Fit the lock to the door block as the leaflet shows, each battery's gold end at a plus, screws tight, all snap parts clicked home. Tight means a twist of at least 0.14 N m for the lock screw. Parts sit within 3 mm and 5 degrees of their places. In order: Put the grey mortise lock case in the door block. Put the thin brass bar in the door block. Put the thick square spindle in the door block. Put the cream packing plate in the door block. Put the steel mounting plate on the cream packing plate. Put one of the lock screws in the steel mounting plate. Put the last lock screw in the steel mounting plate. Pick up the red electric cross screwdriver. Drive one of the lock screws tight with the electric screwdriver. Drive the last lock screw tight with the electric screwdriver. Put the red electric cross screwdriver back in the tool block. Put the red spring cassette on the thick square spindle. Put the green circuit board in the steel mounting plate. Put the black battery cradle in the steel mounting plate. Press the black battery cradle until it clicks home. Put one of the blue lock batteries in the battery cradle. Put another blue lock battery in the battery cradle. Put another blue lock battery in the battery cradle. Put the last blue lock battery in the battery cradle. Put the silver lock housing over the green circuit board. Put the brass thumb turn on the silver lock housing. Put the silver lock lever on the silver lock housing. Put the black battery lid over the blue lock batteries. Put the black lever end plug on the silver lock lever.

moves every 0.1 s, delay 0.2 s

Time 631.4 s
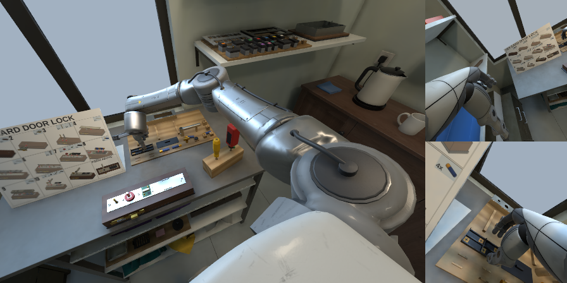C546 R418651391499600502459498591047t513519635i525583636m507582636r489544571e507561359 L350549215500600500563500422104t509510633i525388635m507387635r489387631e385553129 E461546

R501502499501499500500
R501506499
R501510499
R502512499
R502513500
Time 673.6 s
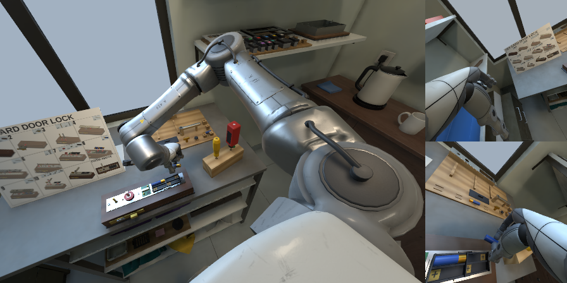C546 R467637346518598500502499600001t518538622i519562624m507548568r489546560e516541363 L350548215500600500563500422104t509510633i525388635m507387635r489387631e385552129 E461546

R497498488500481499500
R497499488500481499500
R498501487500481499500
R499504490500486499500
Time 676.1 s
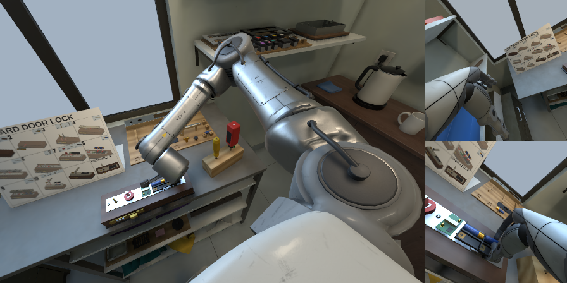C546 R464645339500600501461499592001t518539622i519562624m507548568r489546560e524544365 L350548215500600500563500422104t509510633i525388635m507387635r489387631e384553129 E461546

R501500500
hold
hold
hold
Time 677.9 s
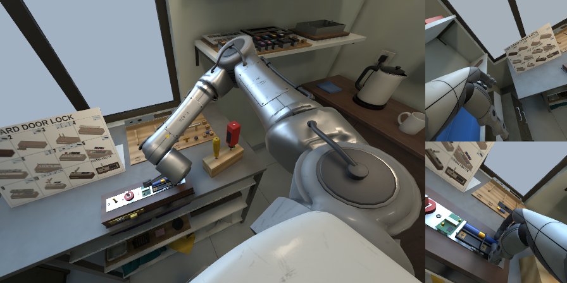C546 R465646339500600500461500592006t517535622i518566624m507548568r489546560e524545366 L350548216500600500563500422104t509510633i525388635m507387635r489387631e385552129 E461546

Ri500499500
hold
Rm500500501
Rt500501500i500501500m500499506r500498505
Ri500501500r500499506
R501498500m499500506r500499506
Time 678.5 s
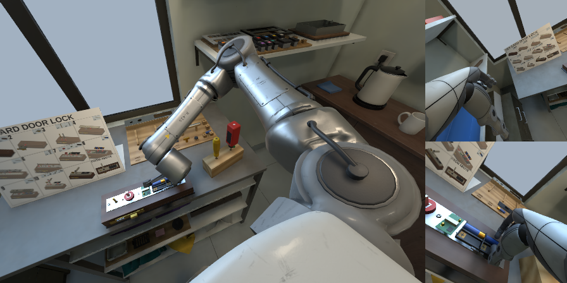C546 R465646339500600500461500592008t517533622i518566624m507548570r489546561e524545366 L350548215500600500563500422104t509510633i525388635m507387635r489387631e385553129 E461546

R501492500m499500506r500499505
R501487500m500500502r500499504
R501490500m500500502r500499503
Rm500500502
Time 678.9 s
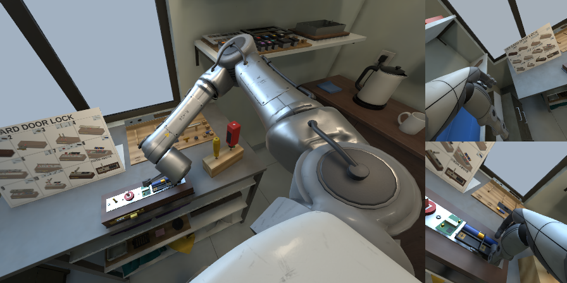C546 R465643339499600500461500592007t517534622i518567624m507547577r489544569e525543366 L350548215500600500563500422104t509510633i525388635m507387635r489387631e385553129 E461546

Rr500500501
Rm500500502r500500501
hold
Rm500500501e507511502
Re518524505
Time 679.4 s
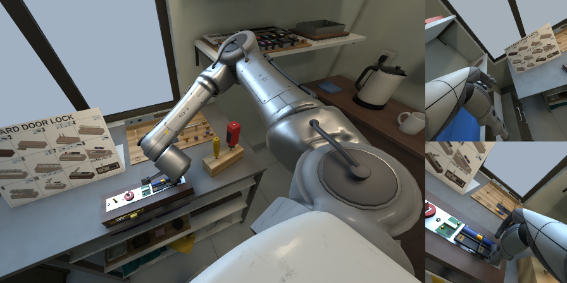C546 R465642339500600500461500592007t517534622i518567624m507547579r489544571e525542366 L350548216500600500563500422104t509510633i525388635m507387635r489387631e385552129 E461546

R502499500e522529504
Re523531503
Re519528501
hold
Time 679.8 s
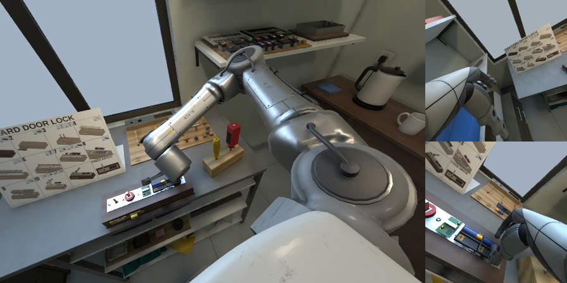C546 R464643339500600500461500592007t517534622i518567624m507547580r489544571e533553367 L350549216500600500563500422104t509510633i525388635m507387635r489387631e385553129 E461546

Re505508500
hold
hold
R502499501i500499500
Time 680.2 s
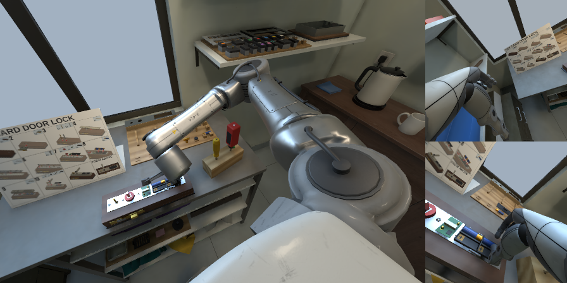C546 R465643339500600500461500592007t517534622i518567624m507547580r489544571e536559367 L350549215500600500563500422104t509510633i525388635m507387635r489387631e385553129 E461546

R504497505t500501500i500498499
R506494512500499501500t500504499i501495498m500500498r500500498
R510494523t500501500i500499500m500500501r500499500
R514495533499499502500i500501501m500500501r500500501
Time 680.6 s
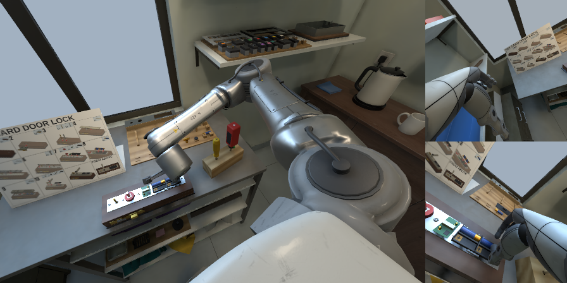C546 R466642341499600500460500592005t517535622i519565623m507547579r489544571e539557367 L350549215500600500563500422104t509510633i525388635m507387635r489387631e385553129 E461546

R518498543499499502500r500500501
R521500550499499502500
R523502553499498502500
R523503553499498503500
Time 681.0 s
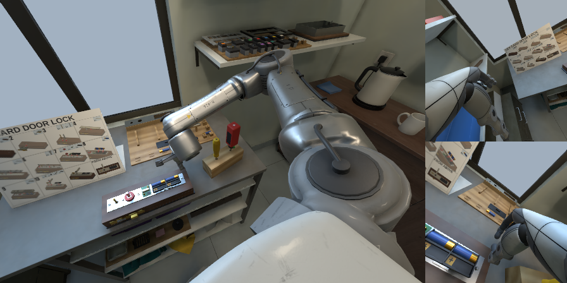C546 R472641359497600499459500591005t517536622i519566624m507547580r489543571e555551367 L350549215500600500563500422104t509510633i525388635m507387635r489387631e385553129 E461546

R522504553499499503500
R522504553499499503500
R522505552499499503500
R522506552499498503500e513493496
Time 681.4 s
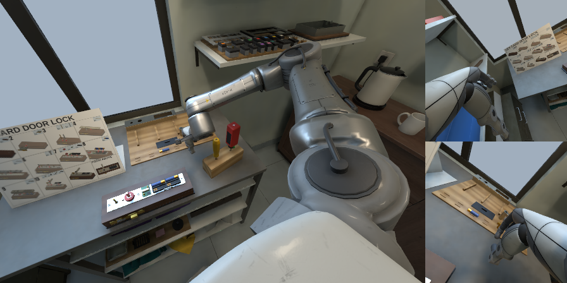C546 R480643381494600497457500590005t517535622i519566624m507547580r489543571e569547365 L350549215500600500563500422104t509510633i525388635m507387635r489387631e384553129 E461546

R522508552e506496498
R522508552500499502500
R521510550499499502500
R520511547499499503500
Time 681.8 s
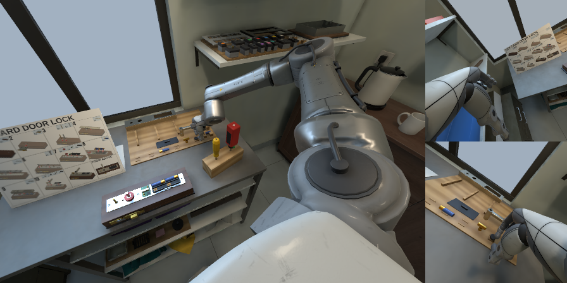C546 R489646403492600495455501589005t517535622i519566624m507547580r489543571e573545363 L350549215500600500563500422104t509510633i525388635m507387635r489387631e384553129 E461546

R515511538
R511511527500499502500
R506511514
R503510505501500501500
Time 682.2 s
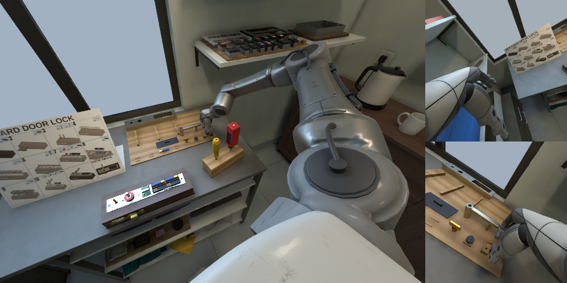C546 R495651419490599493453501588005t517535622i519566624m507547580r489543571e572549364 L350549215500600500563500422104t509510633i525388635m507387635r489387631e384553129 E461546

R501506499
R500502499
R500500499
hold
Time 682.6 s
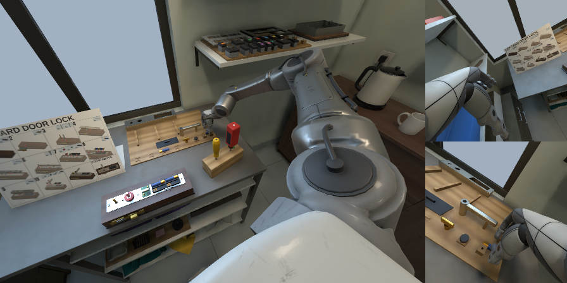C546 R496654421489599494453500588005t517535622i519566624m507547580r489543571e571551364 L350549215500600500563500422104t509510633i525388635m507387635r489387631e384553129 E461546

hold
hold
R500499498
R500498498
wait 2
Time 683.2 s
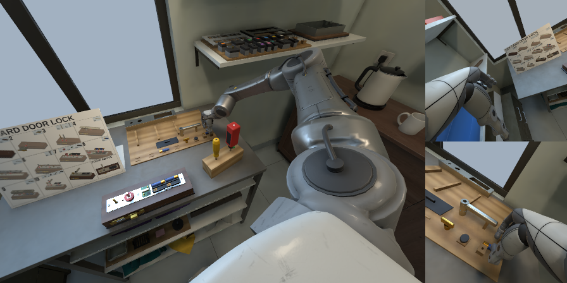C546 R496654420489599494453500588005t517535622i519566624m507547580r489543571e571551364 L350549215500600500563500422104t509510633i525388635m507387635r489387631e384553129 E461546

hold
R501502499500499500500
R501505500500498500500
R501509500
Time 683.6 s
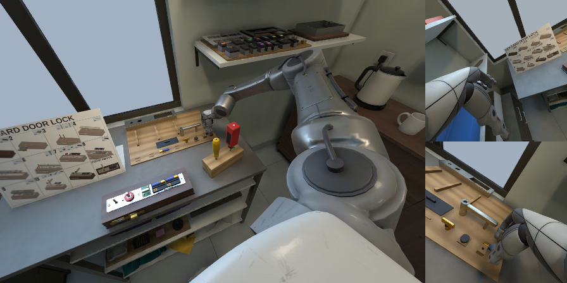C546 R496654420489599494453500588005t517535622i519566624m507547580r489543571e571551364 L350549215500600500563500422104t509510633i525388635m507387635r489387631e384553129 E461546

R501511499
R500512498
R500511499
R501508499
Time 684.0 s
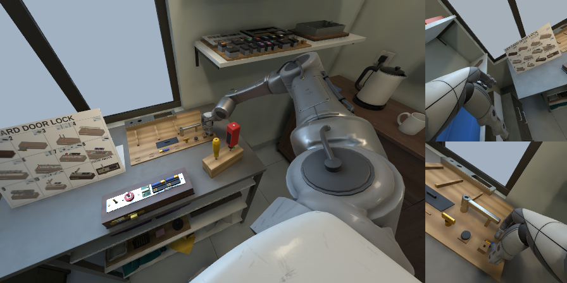C546 R496659420489599494451500587005t517535622i519566624m507547580r489543571e570555364 L350549215500600500563500422104t509510633i525388635m507387635r489387631e384553129 E461546

R501505499
hold
hold
hold
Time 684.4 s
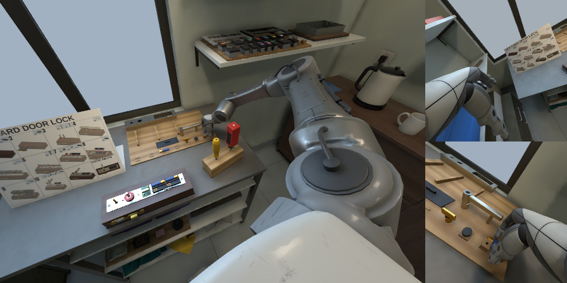C546 R496662420489599494452500587005t517535622i519566624m507547580r489543571e569557364 L350549215500600500563500422104t509510633i525388635m507387635r489387631e384553129 E461546

Rt500503501i500496500
Rt500504501i500494500
Rt501505500
Ri501494500
Rt501504498i501497498
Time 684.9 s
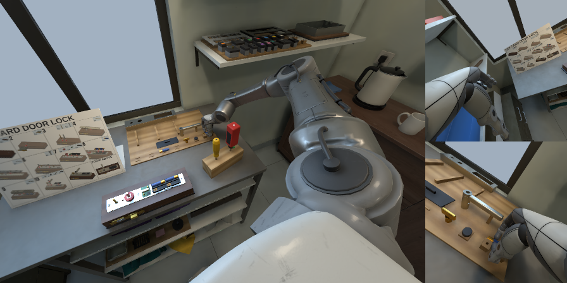C546 R496661420489599494452500587001t518538623i519563625m507547580r489543571e569557364 L350549215500600500563500422104t509510633i525388635m507387635r489387631e384553129 E461546

Rt501507497i501494496m500500497r500500497
Rt501509497i501492495
Rt501509497m500500496r500500497
Rt501509497m500500497r500500497
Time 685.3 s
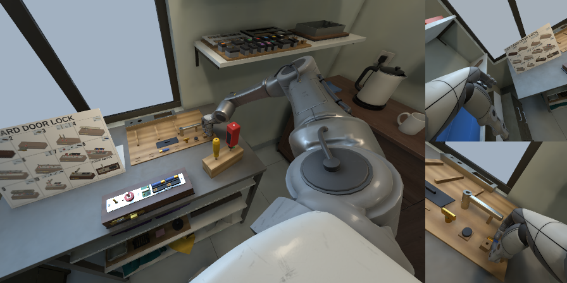C546 R496661420489599494452500587000t518538623i519562624m507547578r489543569e569557364 L350549215500600500563500422104t509510633i525388635m507387635r489387631e384553129 E461546

Rt501509496m500500497r500500497
Rt501509496m500500497r500500497
Rt501509497m500500497r500501497
hold
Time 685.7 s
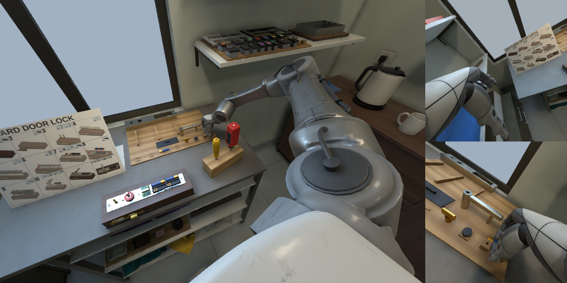C546 R496661420489599494452500587000t518538623i519562624m507547574r489543565e569557364 L350549215500600500563500422104t509510633i525388635m507387635r489387631e384553129 E461546

R501496499t501509497m500500497r500501497
R501490499
R500481497t501509496m500500497r500501498
R498472494
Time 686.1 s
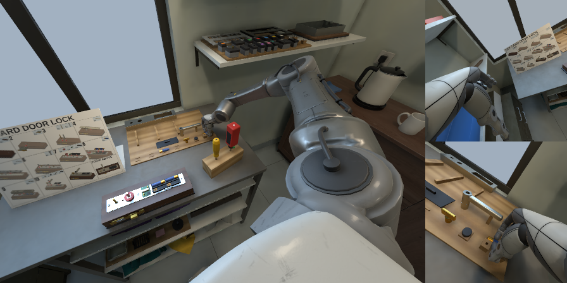C546 R496660420489599494452500587000t518538623i519562624m507547570r489545562e570555364 L350549215500600500563500422104t509510633i525388635m507387635r489387631e384553129 E461546

R496466485t501509496m500501498r500501499
R491463472499501501500
R487466462498501502500
R485473456498501503500
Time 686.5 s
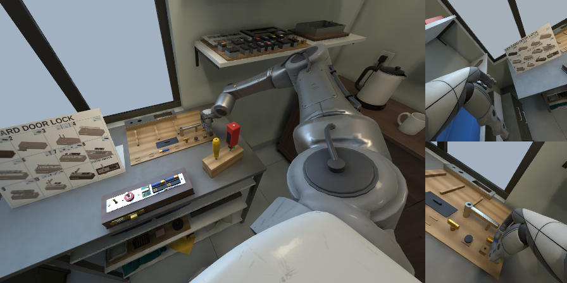C546 R494647414488599494452499588000t518538623i519562624m507548568r489546561e574546363 L350549215500600500563500422104t509510633i525388635m507387635r489387631e384553129 E461546

R485480452498501503500
R484485450497501503500e503492498
R483488449497501502500
R483491448498501502500
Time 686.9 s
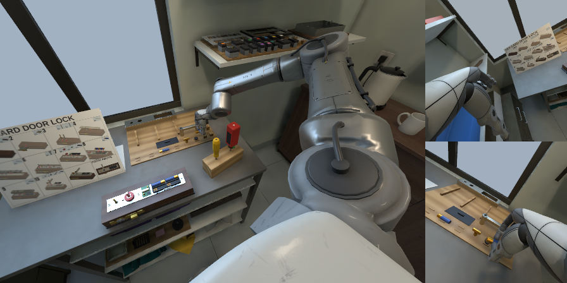C546 R487638395483598492454499589000t518539622i519562624m507548568r489546561e578540361 L350549215500600500563500422104t509510633i525388635m507387635r489387631e384553129 E461546

R483493448498501503500
R483495449498501503500
R483497449498501503500
R483498449498502503500
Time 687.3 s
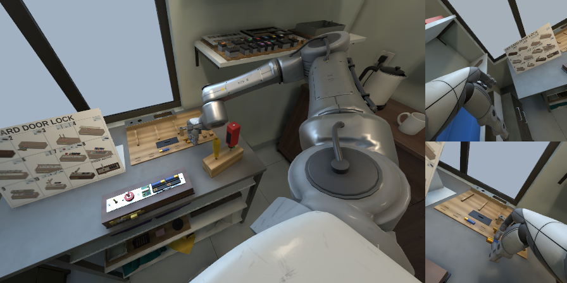C546 R480634374479597490455499590000t518539622i519562624m507548568r489546561e577542362 L350549215500600500563500422104t509510633i525388635m507387635r489387631e384553129 E461546

R483500449498502503500e477513508
R483502449498501503500
R484503450498501503500
R485506452498501503500
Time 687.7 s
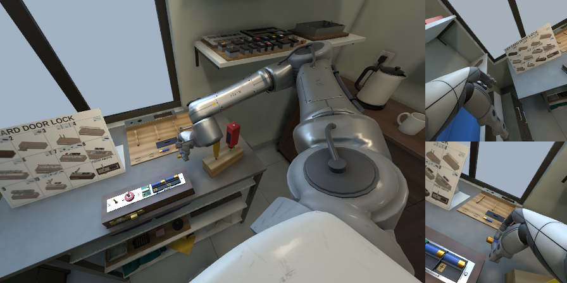C546 R472635353474596488458500591000t518539622i519562624m507548568r489546561e568548365 L350550216500600500563500422104t509510633i525388635m507387635r489387631e385554129 E461546

R487507459499501503500
R491509470499501502500
R495510482
R499510492
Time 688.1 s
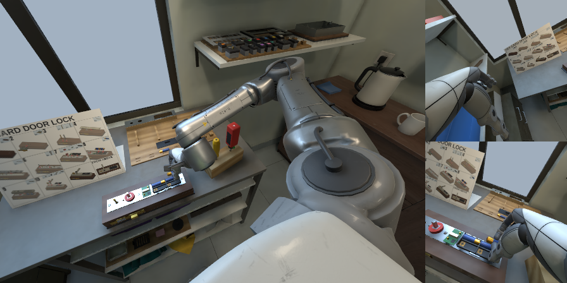C546 R466638336470595487459500591000t518539622i519562624m507548568r489546561e557559367 L350550215500600500563500422104t509510633i525388635m507387635r489387631e385554129 E461546

R501508498
hold
hold
hold
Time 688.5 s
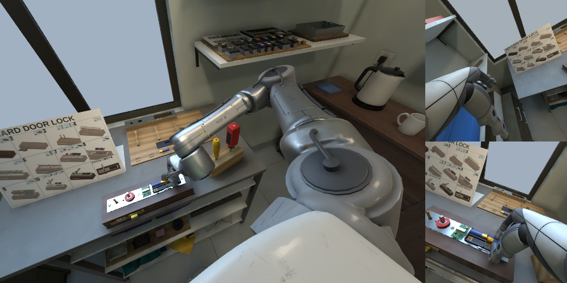C546 R465641334470595487459500591000t518539622i519562624m507548568r489546561e555563366 L350550215500600500563500422104t509510633i525388635m507387635r489387631e385554129 E461546

hold
hold
R502499501
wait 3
R501501499498501503500
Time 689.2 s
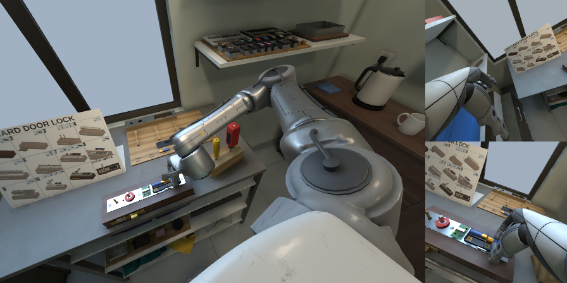C546 R465641334470595487459500591000t518539622i519562624m507548568r489546561e556562366 L350550215500600500563500422104t509510633i525388635m507387635r489387631e385554129 E461546

R501502499497502505500
R501504499
R501504500
R501505500
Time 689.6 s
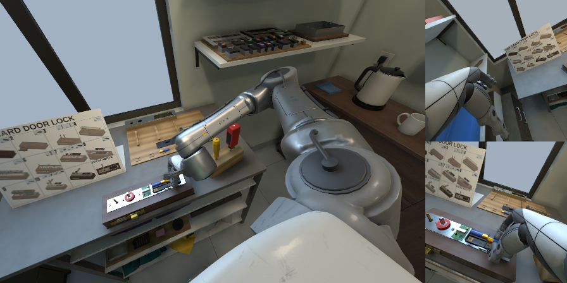C546 R465642334466593485461501592000t518539622i519562624m507548568r489546561e558564366 L350550215500600500563500422104t509510633i525388635m507387635r489387631e385554129 E461546

R502505500
R503503500
R504501501
R503501501502500495500
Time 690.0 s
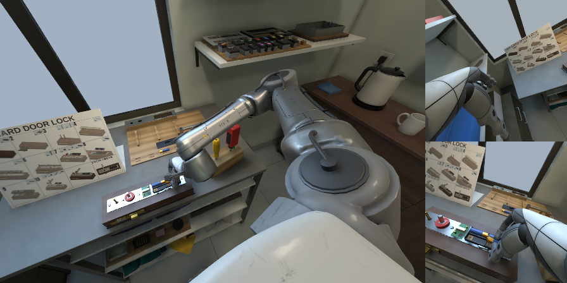C546 R465644334466593485461501592000t518539622i519562624m507548568r489546561e558565366 L350550215500600500563500422104t509510633i525388635m507387635r489387631e385554129 E461546

R501502500504500490500e475496503
R499502499505500489500
R499502499505500490500
R500500499503500494500
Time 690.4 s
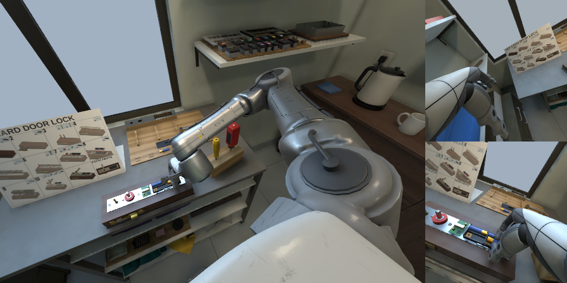C546 R466644334476597489461501592000t518539622i519562624m507548568r489546561e551564367 L350549216500600500563500422104t509510633i525388635m507387635r489387631e385553129 E461546

hold
hold
hold
Rt500507498i501494498r500501500
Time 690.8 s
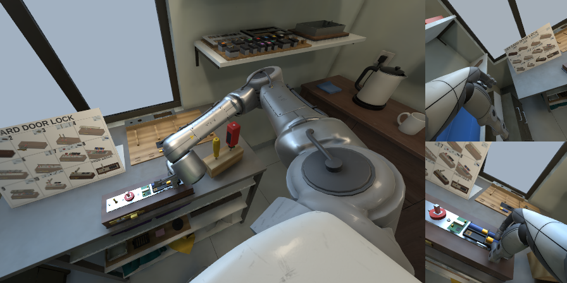C546 R466645334482598492461500592000t518539622i519562624m507548568r489546561e547564367 L350549215500600500563500422104t509510633i525388635m507387635r489387631e385553129 E461546

Rt500502499i500498499r500501500
Rt500499500i500501500r500499500
Rr500499500
Rt500499500i500501500
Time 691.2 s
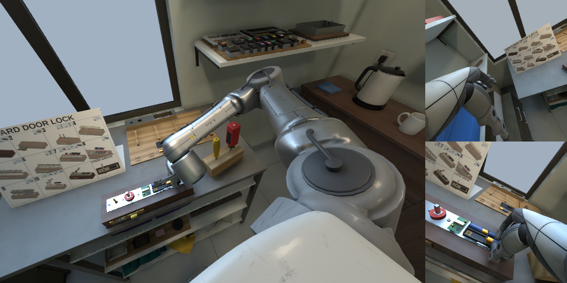C546 R466645334482598492461500592001t518538623i519562624m507548568r489546561e547564367 L350549215500600500563500422104t509510633i525388635m507387635r489387631e385553129 E461546

Rt499496500i499504500m500499505r500499504
R501500500m500499506r500499506
Rt500498500m500500506r500499506
R501499500i500502500m500500506r500499505
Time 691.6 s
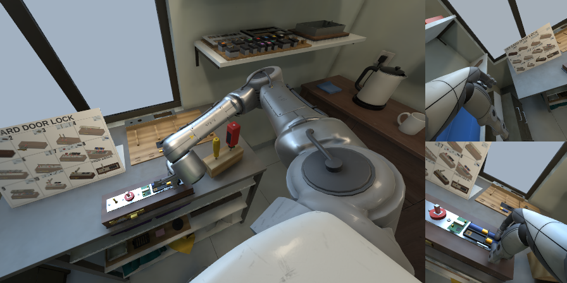C546 R466645334482598492461500592005t517535622i518565624m507547572r489545564e547564367 L350549215500600500563500422104t509510633i525388635m507387635r489387631e385553129 E461546

R501496500m500500502
R501493501m500500502
R500494507m499500502r500500502
R499499513
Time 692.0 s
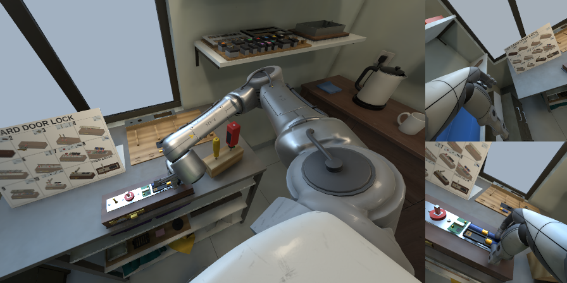C546 R466643334482598492461500592006t517535622i518567624m507547576r489544569e547563367 L350549216500600500563500422104t509510633i525388635m507387635r489387631e385553129 E461546

R500503510m500500502
R501506504i500499500m500500502r500500501
R501506500
R501505500
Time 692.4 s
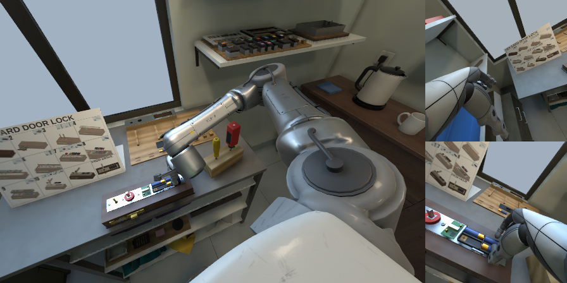C546 R465644338482598492461501592006t517535622i518568624m507547579r489544571e549562367 L350549215500600500563500422104t509510633i525388635m507387635r489387631e385553129 E461546

hold
R501502500t500498501
R501497500
R501492500
